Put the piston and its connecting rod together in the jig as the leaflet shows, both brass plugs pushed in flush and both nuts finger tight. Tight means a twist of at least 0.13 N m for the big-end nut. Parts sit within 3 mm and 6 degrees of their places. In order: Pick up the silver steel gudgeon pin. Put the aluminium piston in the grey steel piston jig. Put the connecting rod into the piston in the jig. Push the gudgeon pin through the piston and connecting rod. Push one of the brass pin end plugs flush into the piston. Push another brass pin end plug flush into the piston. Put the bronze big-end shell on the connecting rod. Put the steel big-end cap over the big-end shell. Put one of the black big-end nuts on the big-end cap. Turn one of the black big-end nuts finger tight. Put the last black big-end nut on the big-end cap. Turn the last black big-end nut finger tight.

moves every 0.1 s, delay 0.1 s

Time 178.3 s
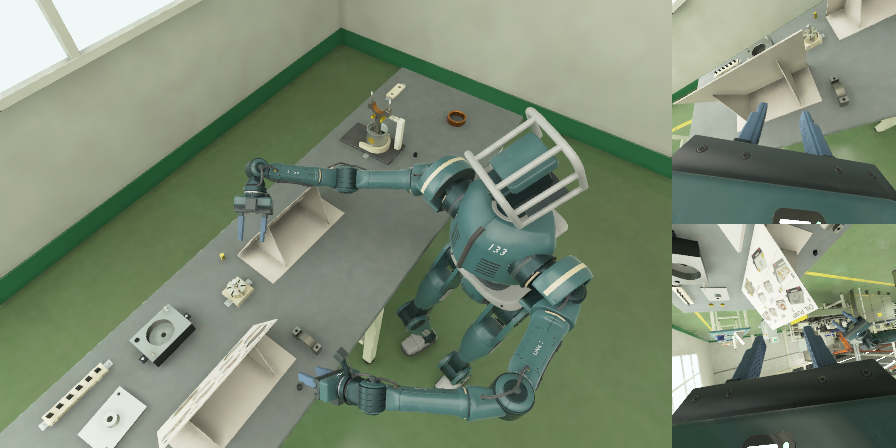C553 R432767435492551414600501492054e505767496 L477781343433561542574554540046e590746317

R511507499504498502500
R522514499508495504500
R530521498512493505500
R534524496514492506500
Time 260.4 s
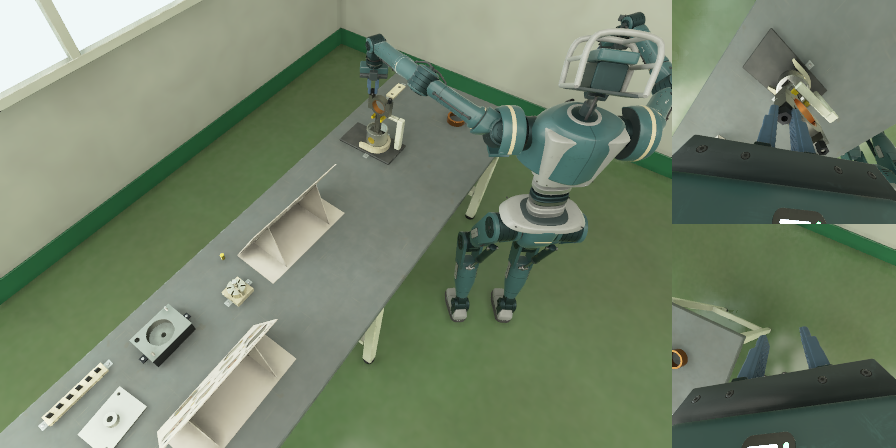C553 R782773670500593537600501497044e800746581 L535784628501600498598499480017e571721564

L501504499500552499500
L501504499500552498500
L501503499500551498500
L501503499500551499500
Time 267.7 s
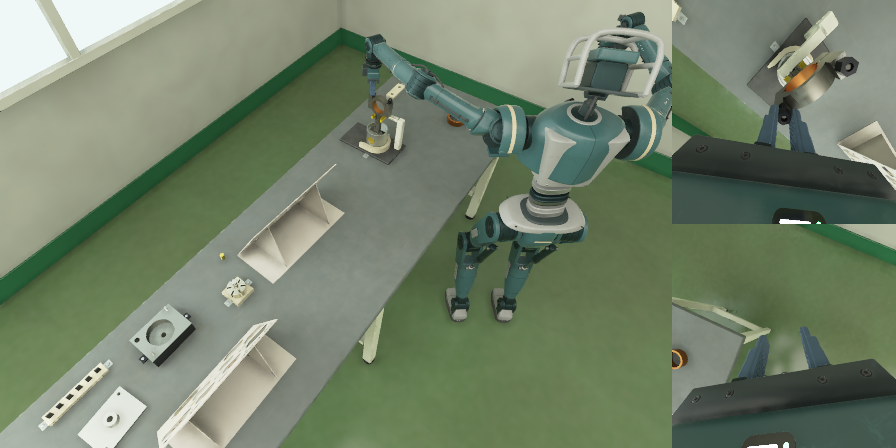C553 R782773670500593537600501497044e800746581 L535784628501600498473498404017e569724563

L501501499501552500500e496506498
L501501499501533500500
L501501499500512499500
hold
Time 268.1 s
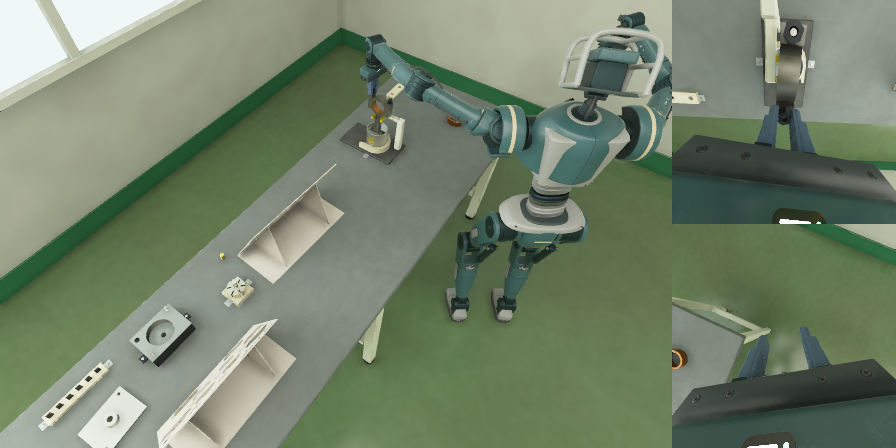C553 R782773670500593537600501497044e800746581 L534784628501600498424499435017e568725563

hold
hold
L501500499500499500510
L501500499500497500500
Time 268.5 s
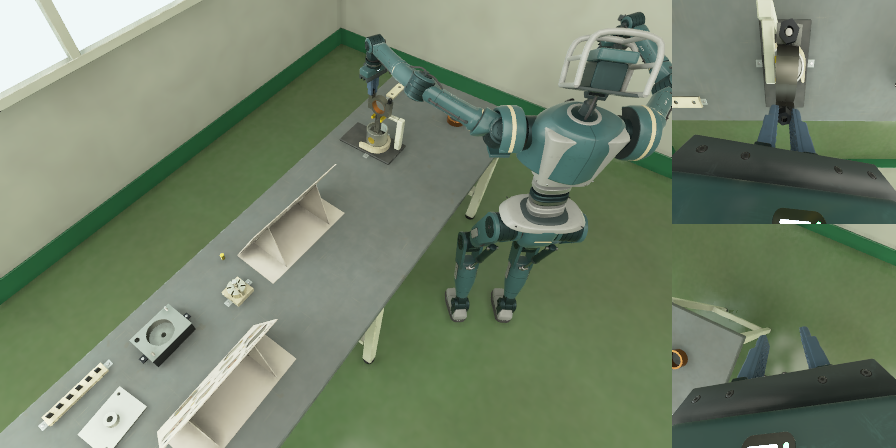C553 R782773670500593537600501497044e800746581 L535784628501600498423499436019e568725563

L501500500500491500500
L500500500499474500500
L500500500499456500500
L500500500499447500500
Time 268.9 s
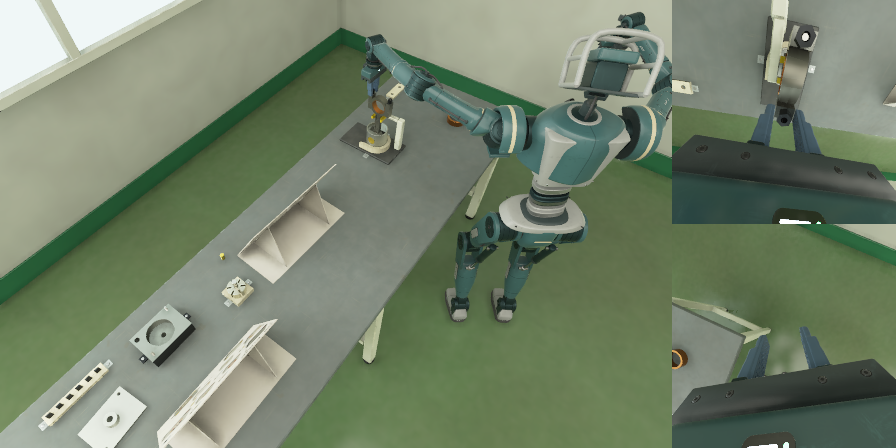C553 R782773670500593537600501497044e800746581 L535784628501600497443498418027e568725563

L500500500499446500500
L500500500500447500500
L500500500499447500500
L500500500499446500500
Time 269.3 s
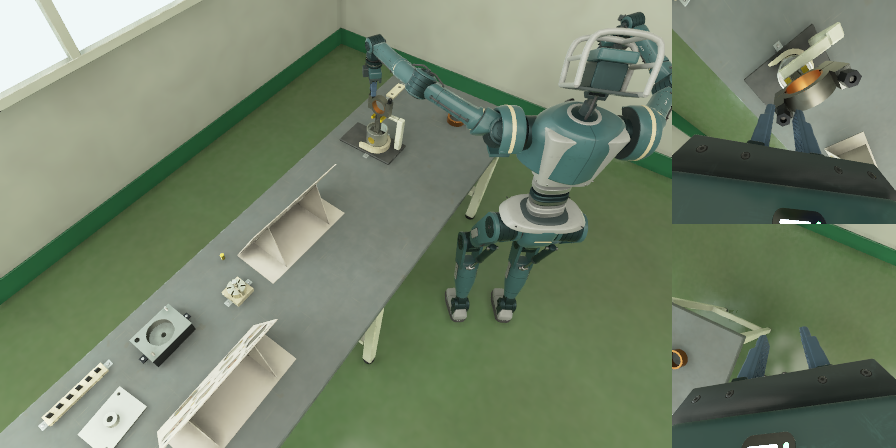C553 R782772670500593537600501497044e800746581 L535784628502600497527497404027e569723563

L500500500499446501500e500499500
L500500500499446501500
L499500500499446500500
L500499501500446500500
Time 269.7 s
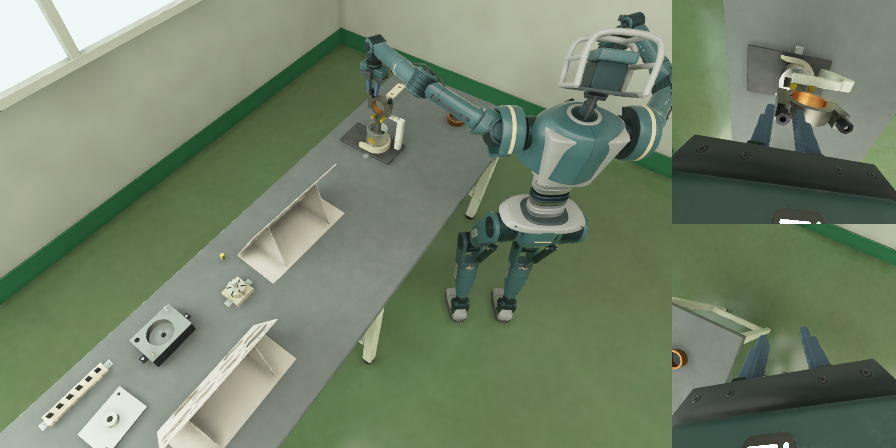C553 R782773670500593537600501497044e800746581 L535784628502600497582497443027e569723563

L500500500499446500500
L500500500499446500500
L500500500499446501500
L500500500499447501500
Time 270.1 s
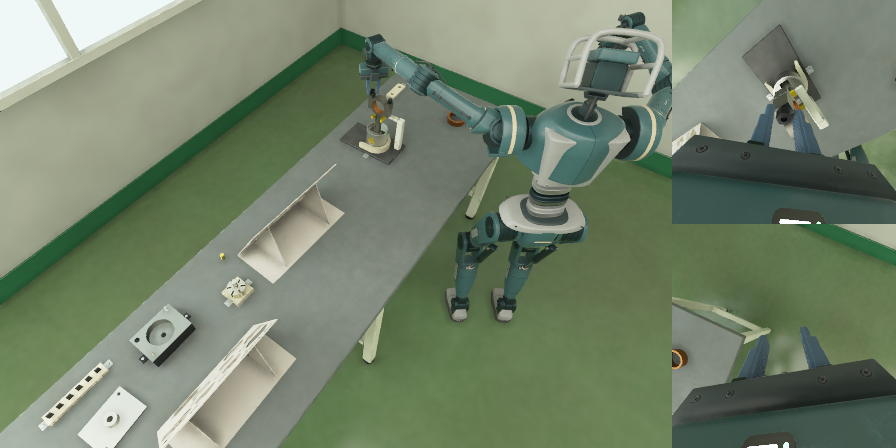C553 R782773670500593537600501497044e800746581 L535784628502600498598499519027e571721564

L500500500499447500500
L500500500499446500500e501499501
L500500500499446500500
L500500500499446500500
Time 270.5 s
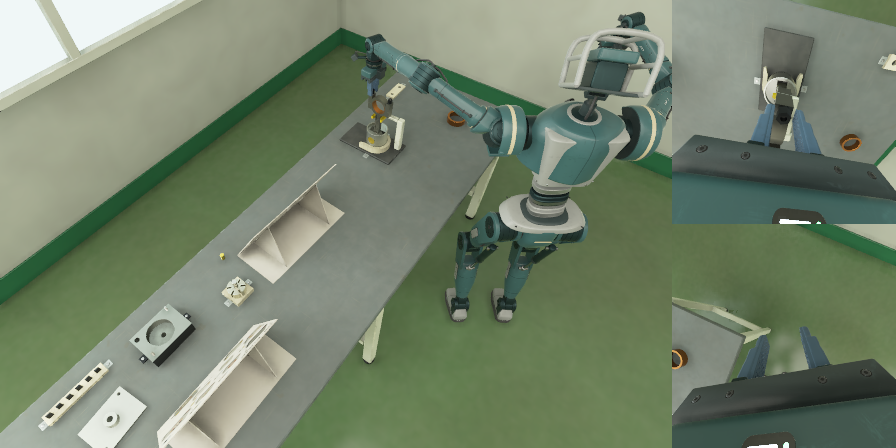C553 R782772670500593537600501497044e800746581 L535784628502600497548501588027e572719565

L500500500499446501500
L500500500499446501500
L500500500499446500500
L500499501500446500500
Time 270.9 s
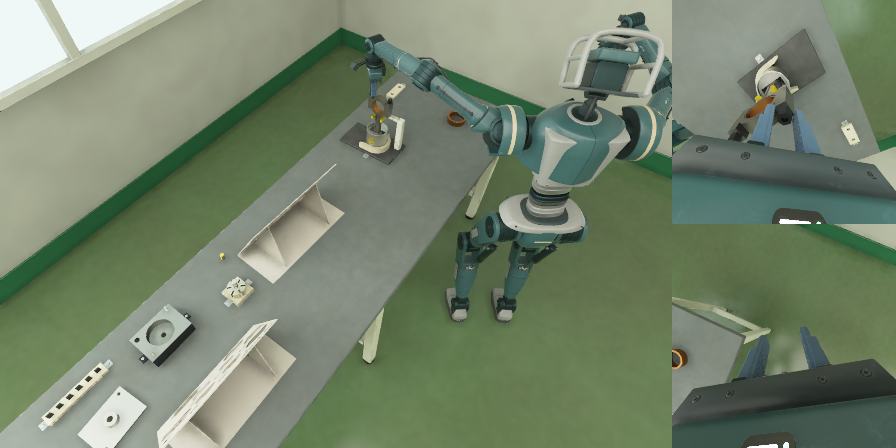C553 R782773670500593537600501497044e800746581 L535784628502600497471503596027e573717566

L500500500499446500500
L500500500499446500500
L500500500499450500485
L500500500500465500500
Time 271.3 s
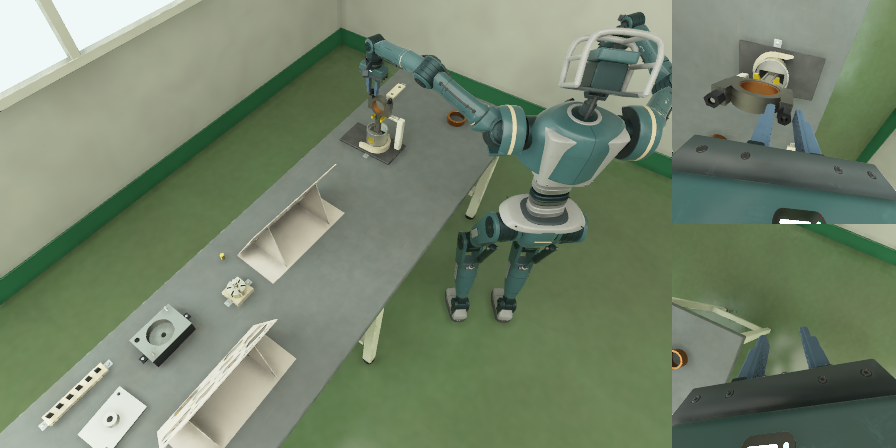C553 R782773670500593537600501497044e800746581 L535784628502600497412503548022e575715568

L500500500500483500500
hold
L501500500499502500500
L501500500500522500500
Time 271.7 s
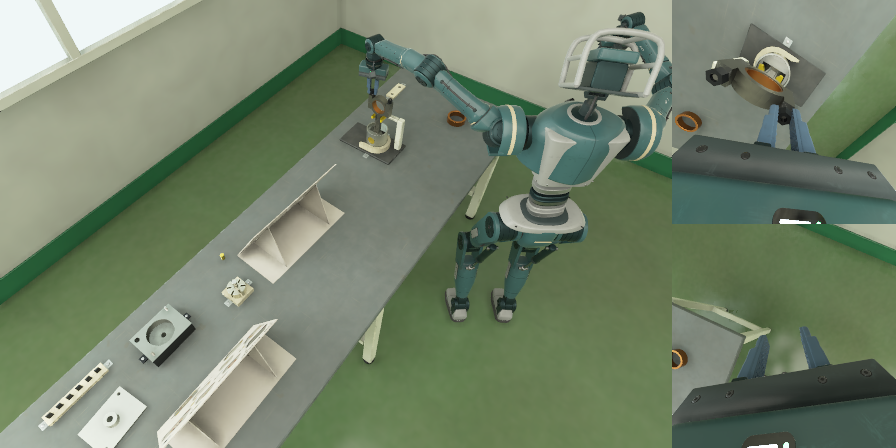C553 R782773670500593537600501497044e800746581 L535784628501600497407502535017e576715568

L501500500500543499500
L501500499501553499500
L501500499501555499500
L501500499501555499500e492508495
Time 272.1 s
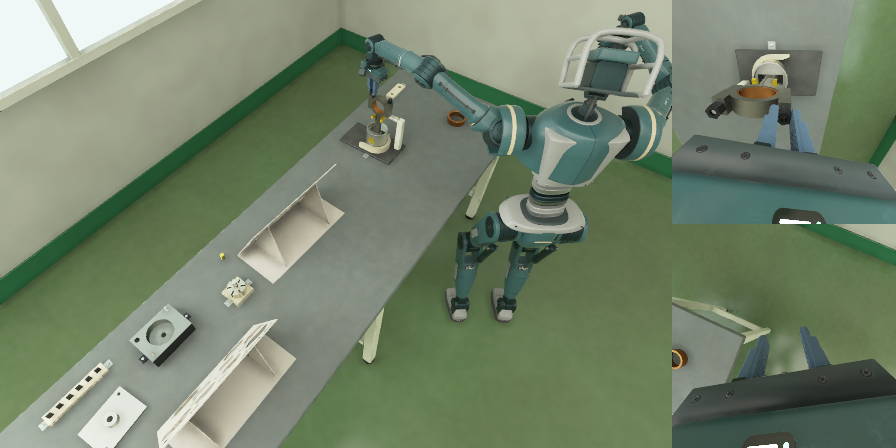C553 R782773670500593537600501497044e800746581 L535784628501600498451502587017e574716566

L501500499500555499500
L501500499500554499500
L501500500500555500500
L500500500501555500500
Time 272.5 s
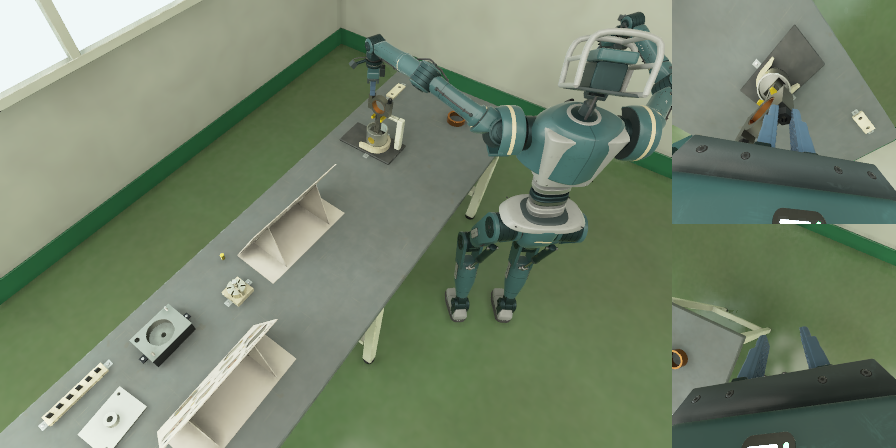C553 R782772670500593537600501497044e800746581 L535784628501600497529502596017e572719565

L500500500501555499500
L501500500501555499500
L501500500501555500500
L501500500501555499500
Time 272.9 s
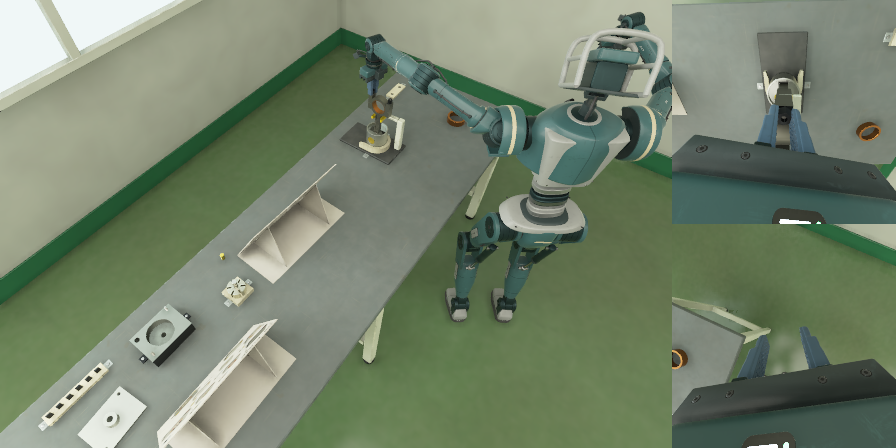C553 R782772670500593537600501497044e800746581 L535784628501600497589501545017e571720565

L501500500501555499500
L501500500502555499500
L501500500502555498500
L501500500501555498500
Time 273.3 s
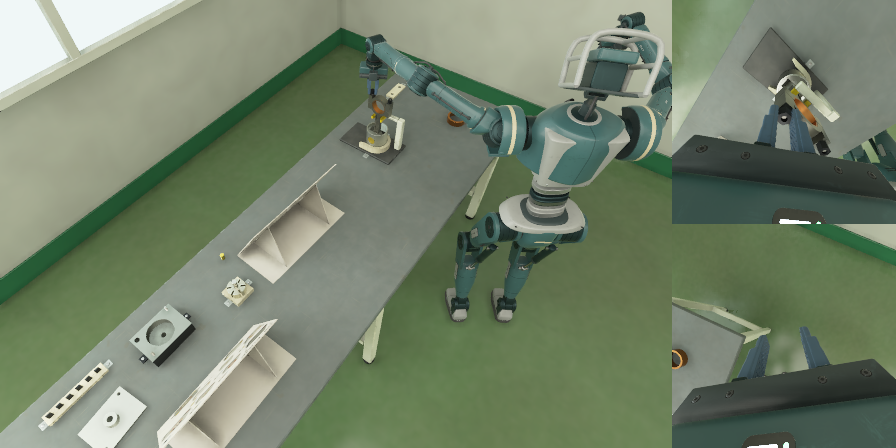C553 R782772670500593537600501497044e800746581 L535784628501600498594498467017e570722564

L501500500500555499500
L501500500501555499500
L501500500501555499500
L501501499500555499500
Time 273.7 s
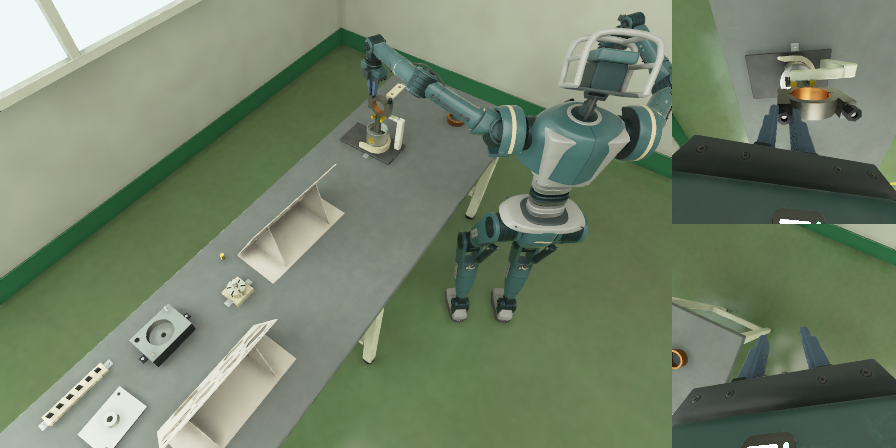C553 R782773670500593537600501497044e800746581 L535784628501600498551498414017e569723563

L501501499500555500500e497506499
L501501499500555499500
L501501499500555499500
L502501499500555499500
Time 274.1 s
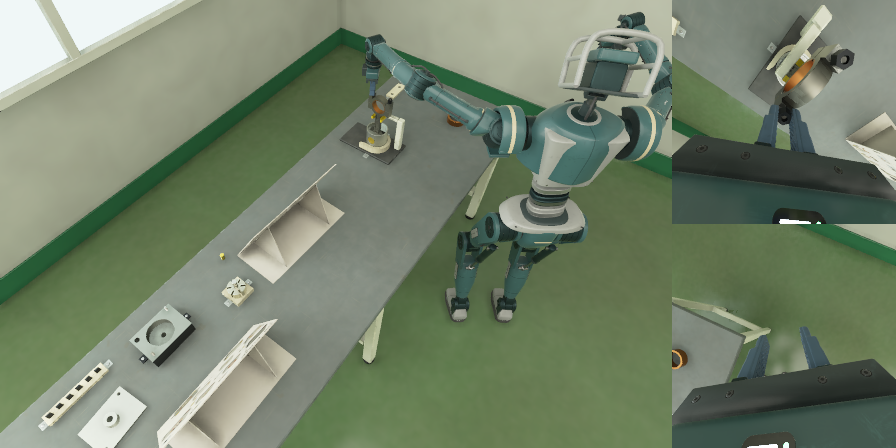C553 R782773670500593537600501497044e800746581 L534784628501600498463498407017e568725563

L502501499501551499500
L502501499501533499500
L501500499500513500500
hold
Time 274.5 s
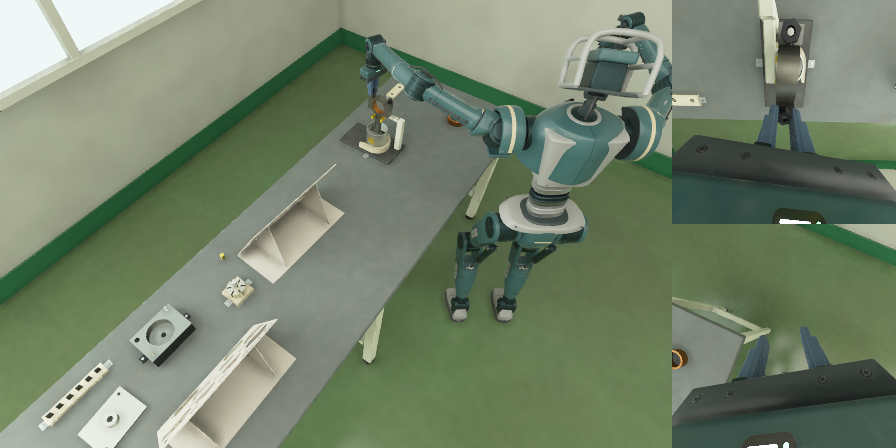C553 R782773670500593537600501497044e800746581 L535784628501600498423499436017e568725563

hold
hold
L502500499500499499510
L502500499500497499500
L501500500500491499500
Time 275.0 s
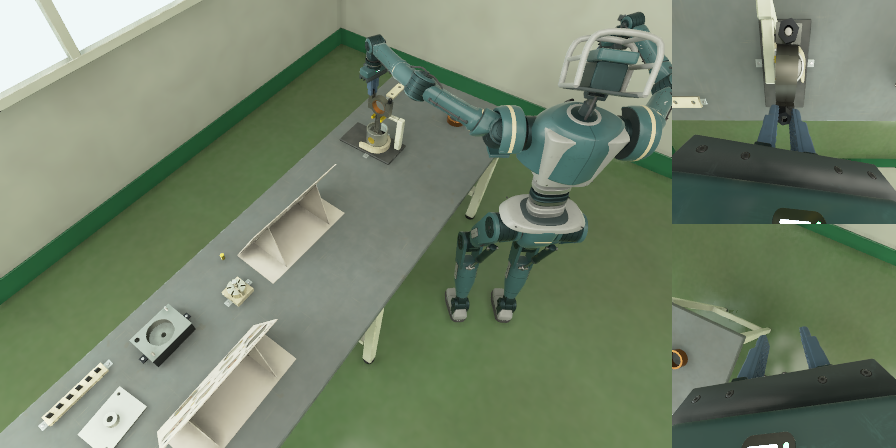C553 R782773670500593537600501497044e800746581 L535784628502600497424500435025e568725562

L499500500499473500500
L500501500499456500500
L500500500499448501500
L500499500499447501500e500499500
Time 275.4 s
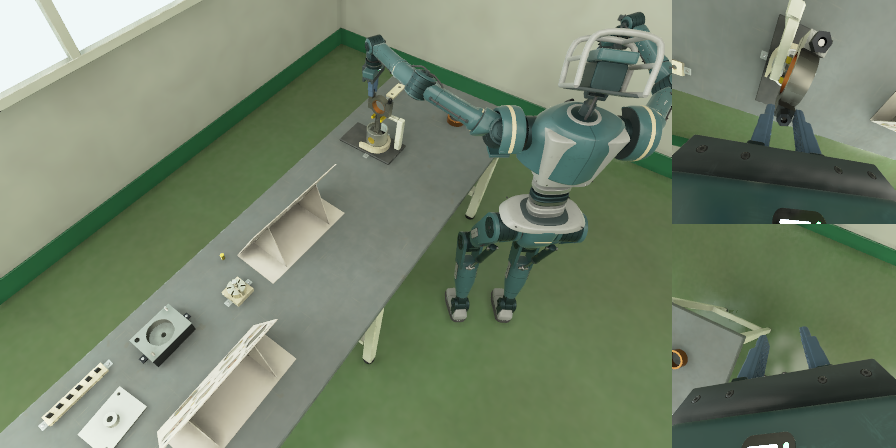C553 R782773670500593537600501497044e800746581 L535784628502600497469498405027e569724563

L500500500499446500500
L500501500499445500500
L500500500499446500500
L500499500499446500500
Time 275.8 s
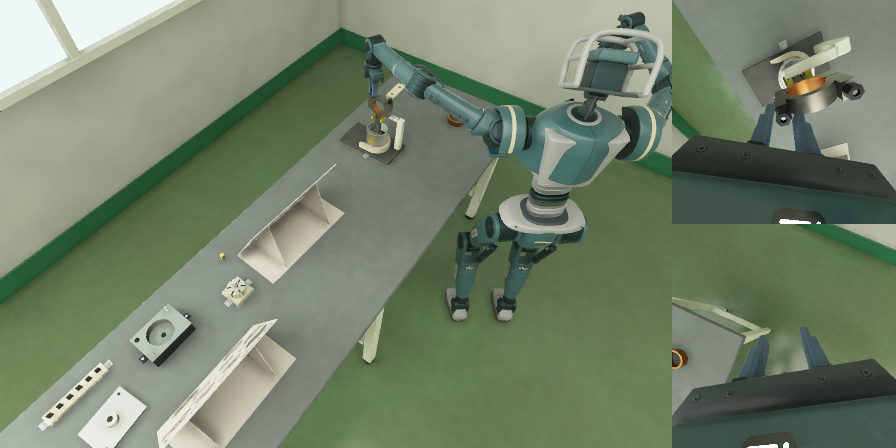C553 R782773670500593537600501497044e800746581 L535784628502600497546497411027e569723564

L499500500499446501500
L500500500499446501500
L501500500500446500500
L500500500500446500500e499499499
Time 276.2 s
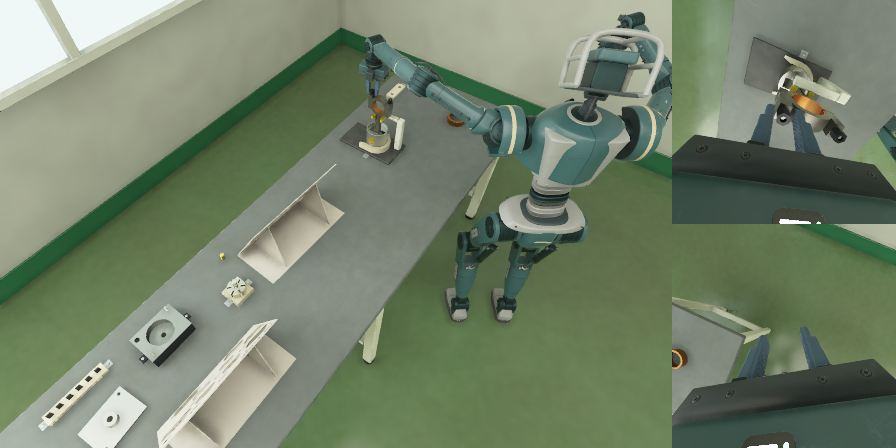C553 R782773670500593537600501497044e800746581 L535784628502600497595498470027e570721564

L499500500499446500500
L499500500499446500500
L500500500499447501500
L501500500499447500500
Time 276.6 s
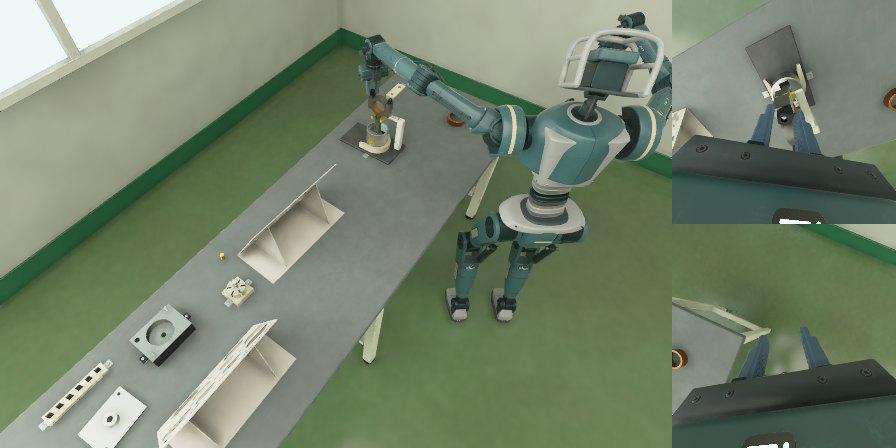C553 R782773670500593537600501497044e800746581 L535784628502600498588500547027e571720564

L500499500499446500500
L499500500499446500500
L500500501499446500500
L501500500499446500500
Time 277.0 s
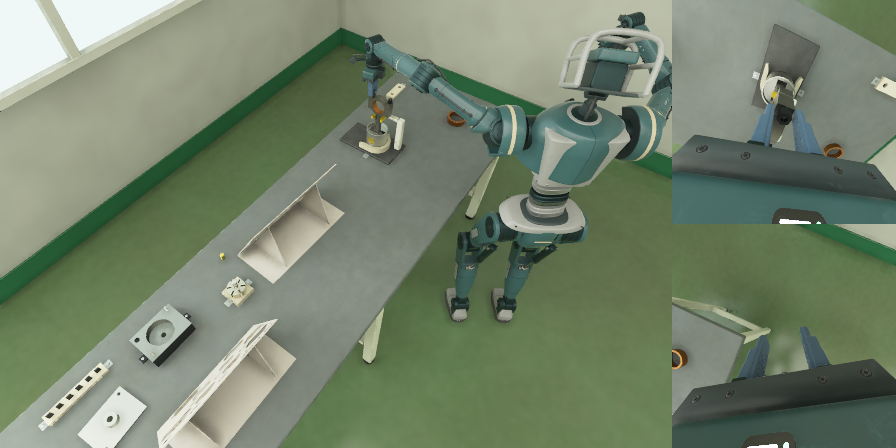C553 R782773670500593537600501497044e800746581 L535784628502600498529502596027e572719566

L500500500499447500500e502498501
L500500500499447500500
L500500500499446500500
L500500500499446501500
